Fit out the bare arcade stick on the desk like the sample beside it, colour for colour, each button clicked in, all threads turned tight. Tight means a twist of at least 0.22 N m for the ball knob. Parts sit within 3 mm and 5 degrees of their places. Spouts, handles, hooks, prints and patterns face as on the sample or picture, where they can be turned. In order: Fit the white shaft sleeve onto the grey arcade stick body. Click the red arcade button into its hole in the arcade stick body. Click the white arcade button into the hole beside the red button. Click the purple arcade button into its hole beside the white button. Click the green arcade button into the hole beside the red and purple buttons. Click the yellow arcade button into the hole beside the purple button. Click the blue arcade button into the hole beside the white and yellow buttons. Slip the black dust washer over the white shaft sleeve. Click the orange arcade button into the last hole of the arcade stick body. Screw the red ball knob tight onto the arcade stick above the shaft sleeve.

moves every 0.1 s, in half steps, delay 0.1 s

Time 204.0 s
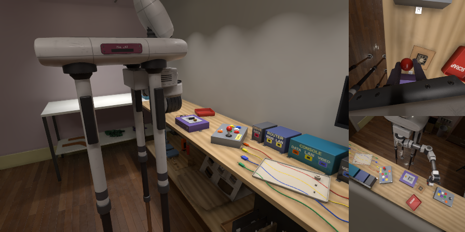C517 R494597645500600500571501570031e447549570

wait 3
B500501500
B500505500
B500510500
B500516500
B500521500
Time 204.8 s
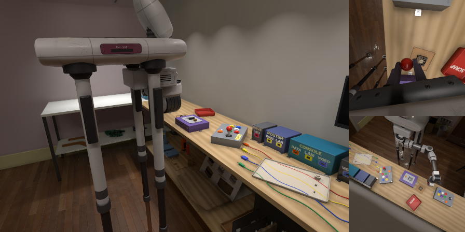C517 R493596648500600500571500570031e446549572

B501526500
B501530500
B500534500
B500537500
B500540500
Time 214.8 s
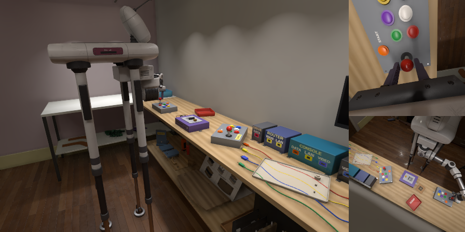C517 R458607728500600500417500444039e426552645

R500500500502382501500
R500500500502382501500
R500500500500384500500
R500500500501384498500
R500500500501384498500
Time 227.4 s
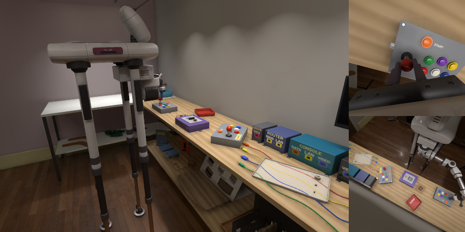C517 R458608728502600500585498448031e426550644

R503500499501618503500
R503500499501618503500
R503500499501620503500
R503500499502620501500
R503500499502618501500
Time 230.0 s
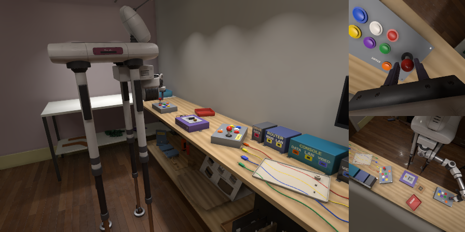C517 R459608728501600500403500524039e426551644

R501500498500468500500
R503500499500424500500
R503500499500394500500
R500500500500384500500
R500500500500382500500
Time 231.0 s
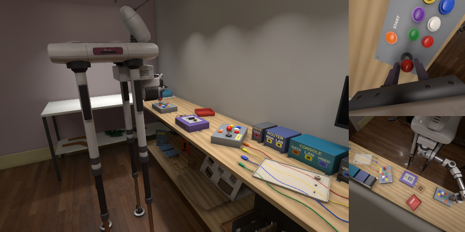C517 R459608728500600500468500405039e426550645

R500500500502382501500
R500500500502382501500
R500500500501384498500
R498500499501384498500
R500500500500384500500
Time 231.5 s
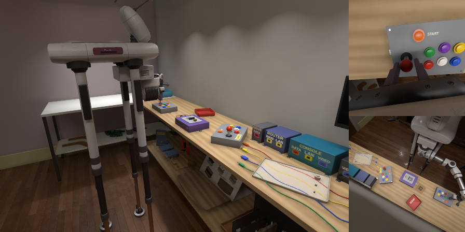C517 R459608728500600500566500425039e426549644

R500500500500384500500
R500500500500384500500
R500500500502382501500
R502500501502382501500
R500502500502384501500
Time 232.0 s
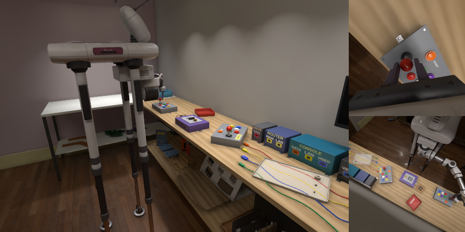C517 R459608728500600500598500518039e426548644

R500500500501384498500
R500500500501384498500
R500498500500384500500
R500500500502384501500
R501500498502382501500
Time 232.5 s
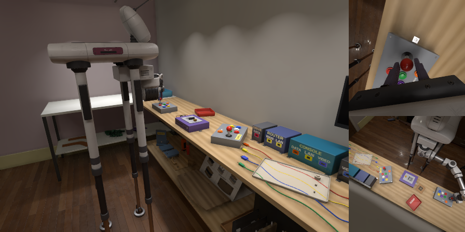C517 R459608728500600500544500590039e427547644

R498500499500382500500
R500500500501384498500
R500500500500386500500
R500500500500416500500
R500500500500460500500
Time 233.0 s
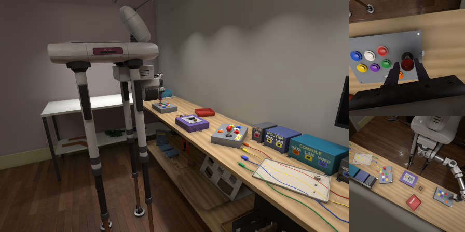C517 R459608728500600500436500577039e427546644

hold
R500500500500500500461
hold
hold
hold
hold
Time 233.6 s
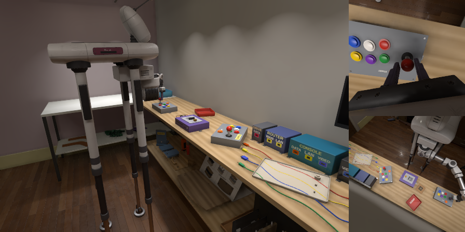C517 R459608728500600500424500565034e427545644

hold
R503500499500502500500
R503500499500534500500
R503500499498578499500
R503500499498608499500
R504500497498618499500
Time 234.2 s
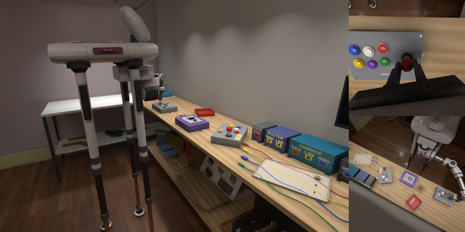C517 R458608728500600500442500581031e427546644

R504500497497618501500
R504500497497618501500
R503500499497618501500
R503500499497618501500
R503500499497618501500
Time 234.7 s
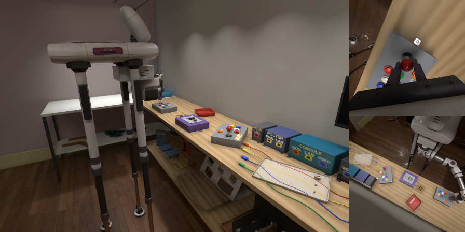C517 R458608728500600501540499591031e426547644

R504500497496620503500
R503500499498620504500
R503500499498618504500
R503500499498618504500
R503500499498618504500
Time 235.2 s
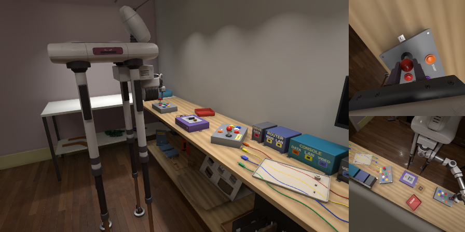C517 R458608728501600501598498521031e425548644

R503500499500618504500
R503500499500618504500
R503500499500620504500
R503500499501620503500
R503500499501618503500
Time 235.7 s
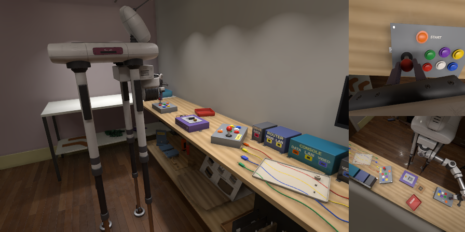C517 R458608728501600499560499420031e426549644

R503500499501618503500
R503500499502618501500
R504500497500618500500
R504500497500618500500
R504500497500620500500
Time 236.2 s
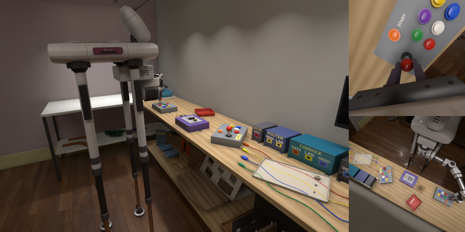C517 R458608728500600500462500408031e426550645

R503500499500620500500
R503500499500618500500
R504500497499618502500
R504500497499618502500
R504500497499586502500
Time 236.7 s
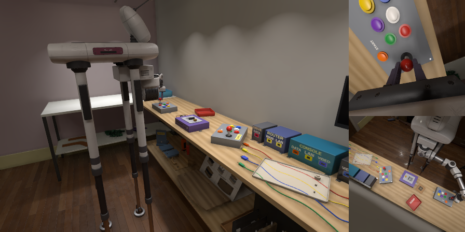C517 R458608728500600500401500487031e426550644

R503500499499540502500
hold
R504500497499502502500
R500500500500500500500
hold
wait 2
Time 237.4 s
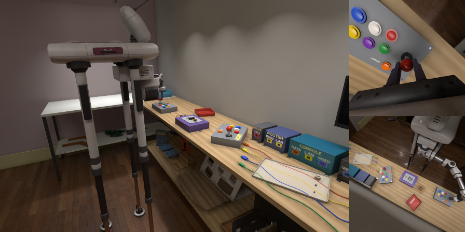C517 R458608728501600500403501525031e426551644

hold
R500500500500500500510
R500500500500500500508
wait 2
R500500500499476502500
R501500498499432502500
R503500499500398500500
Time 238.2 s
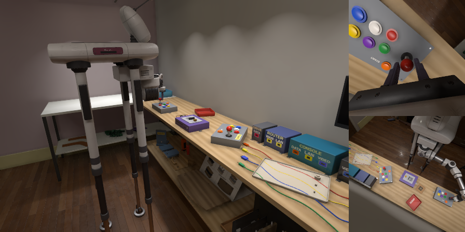C517 R458608728501600500403501523039e426551644

R503500499501386498500
R500498500501384498500
R500498500500384500500
R500500500500382500500
R500500500502382501500
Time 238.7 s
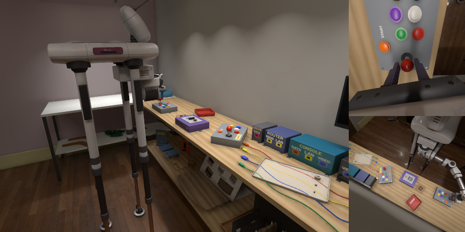C517 R459608728500600500429500430039e426550644

R500500500502384501500
R500500500500384500500
R500502500501384498500
R500500500503384499500
R500500500502384501500
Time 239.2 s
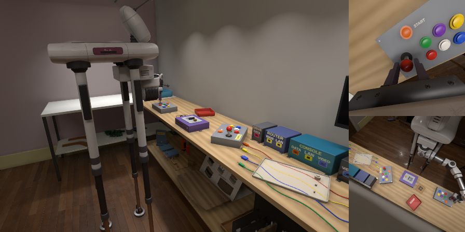C517 R459608728500600500525500403039e426549644

R500500500500382500500
R500500500501382498500
R500500500503384499500
R500500500502384501500
R500500500500384500500
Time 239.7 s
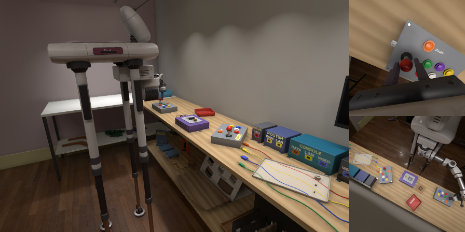C517 R459608728500600500596500473039e426548644

R500500500500382500500
R500500500501382498500
R501500498503384499500
R500500500502384501500
R500500500500384500500
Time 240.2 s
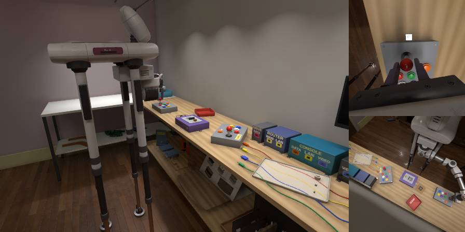C517 R459608728500600500572500569039e426546644

R500500500500382500500
R500500500500382500500
R500498500500384500500
R500500500503384499500
R500500500503384499500
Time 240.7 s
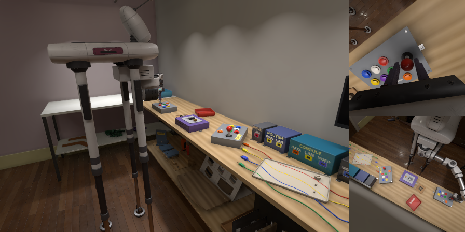C517 R459608728500600499477500597039e427545644

R500500500500408500500
R500500500500452500500
R500500500500486500500
hold
R500500500500502500461
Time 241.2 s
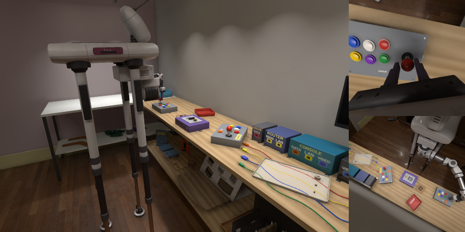C517 R459608728500600500424500565039e427543644

hold
R500500500500500500500
hold
hold
hold
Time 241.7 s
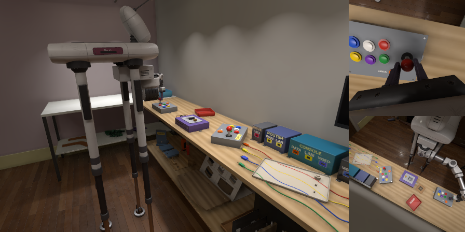C517 R458608728500600500424500565032e427543644

hold
hold
R503500499498526499500
R503500499498570499500
R503500499498602499500
R503500499497616501500
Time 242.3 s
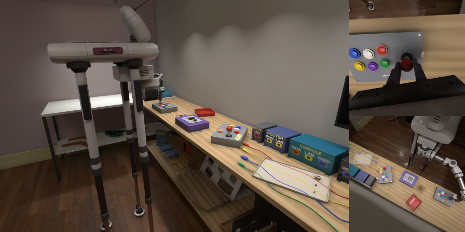C517 R458608728500600501439500580031e427544644

R503500499497618501500
R503500499497618501500
R504500497497618501500
R504500497497618501500
R503500499496618503500
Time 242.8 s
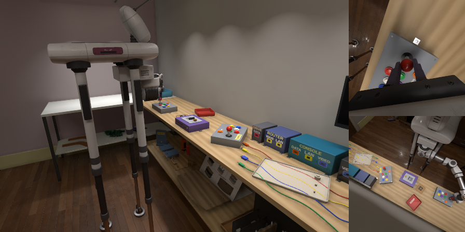C517 R458608728500600501546499589031e426545644

R503500499496618503500
R503500499496618503500
R501500498496620503500
R501500498498620504500
R503500499498618504500
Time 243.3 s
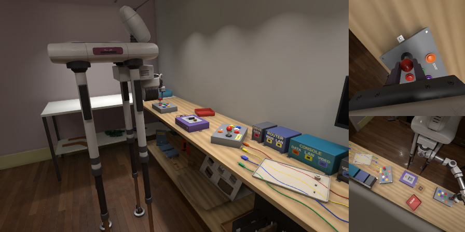C517 R458608728502600500600498505031e426547644

R503500499500618504500
R503500499500618504500
R503500499500618504500
R503500499501618503500
R503500499501618503500
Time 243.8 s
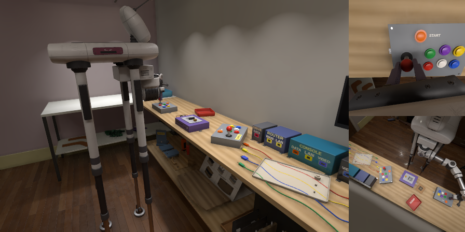C517 R458608728501600499555499416031e426548644

R503500499502618501500
R500500500500496500500
hold
hold
hold
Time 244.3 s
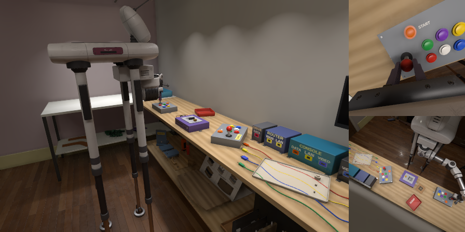C517 R458608728501600499528499404031e427549645

hold
R500500500500514500500
R500500500500530500500
R500500500500540500500
R500500500500540500500
R500500500500526500500
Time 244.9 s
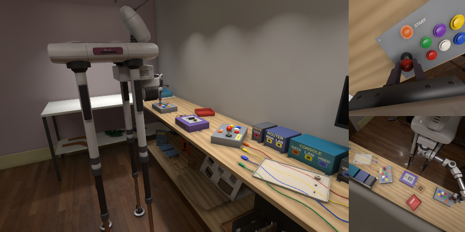C517 R458608728500600499513499401031e427549645

hold
hold
R500500500500504500516
hold
hold
hold
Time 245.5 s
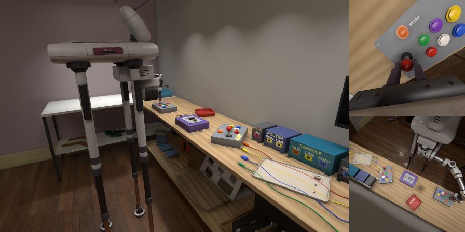C517 R458608728500600499502499400031e427549645

hold
hold
hold
hold
R500486500
R501468498500500500533
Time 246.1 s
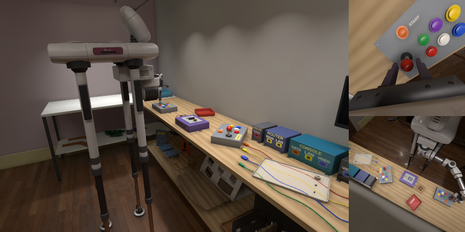C517 R458608728500600499501499400047e427549645

R501444494
R500428484
R498422462
R497426442
R499434434
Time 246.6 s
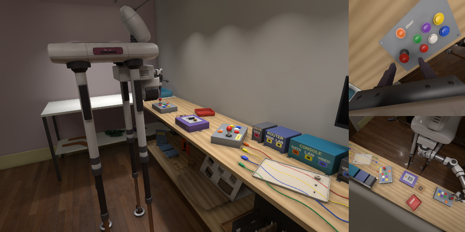C517 R459594725500600499501499400067e424541642

R499444438
R500460454
R500474470
R501488485
hold
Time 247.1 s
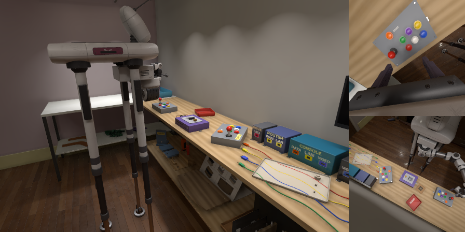C517 R458581712500600500501500400080e413533635

hold
hold
hold
hold
hold
